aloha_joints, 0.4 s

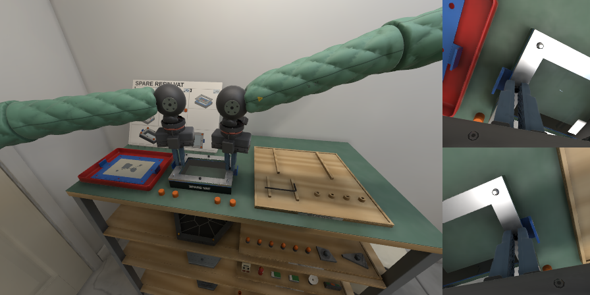R joints 132 37 -121 128 -66 69 101, 567 -95 53, 0 0 -100, -41 -91 0, 7. L joints 99 40 -86 122 101 -94 -102, 615 72 53, 0 0 -100, -7 -100 0, 7. Torso joints 457. Base. Camera 151 -12 379, 85 -11 -51, -13 -99 0
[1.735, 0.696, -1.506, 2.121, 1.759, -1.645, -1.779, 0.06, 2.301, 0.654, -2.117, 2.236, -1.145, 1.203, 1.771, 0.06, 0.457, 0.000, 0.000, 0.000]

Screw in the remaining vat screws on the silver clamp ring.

[1.702, 0.693, -1.466, 2.120, 1.748, -1.674, -2.565, 0.15, 2.402, 0.598, -2.234, 2.235, -1.079, 1.109, 2.510, 0.20, 0.456, 0.000, 0.000, 0.000]
